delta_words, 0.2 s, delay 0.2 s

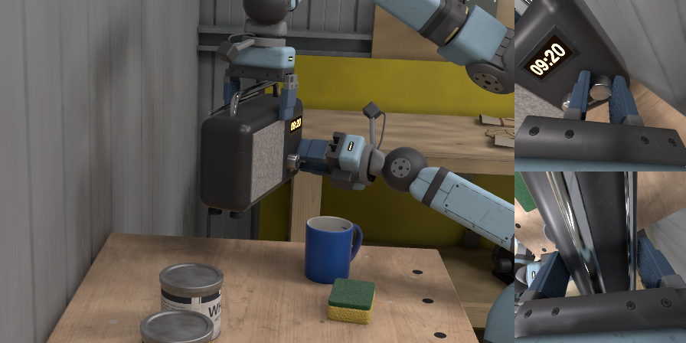R 14 292 1378, -4 100 -8, -92 0 39, 86. L 101 384 1436, -92 0 39, 26 74 62, 27. Camera 574, 1 28 96, 100 -4 0

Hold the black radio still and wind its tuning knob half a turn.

R right 1 up 4 tipaway 0 close 10 L right 1 up 1 tipnear 35 tipleft 15 close 26
